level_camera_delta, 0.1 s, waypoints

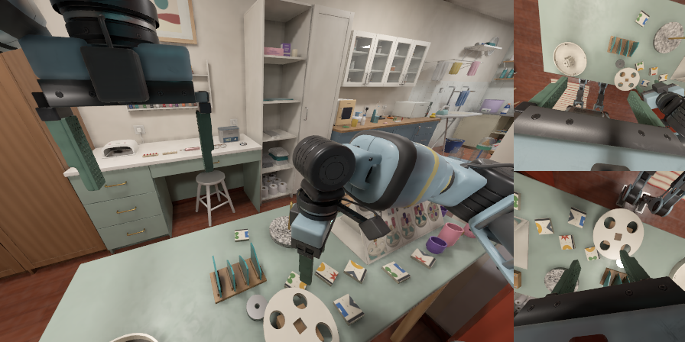R 112 308 227, 8 100 -5, -57 0 -82, 72. L -121 88 186, 0 100 0, 93 0 37, 110. Base. Camera 478, 0 44 90, 100 0 0

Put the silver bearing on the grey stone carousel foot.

R491510500498466496500 L501500499 B500500500
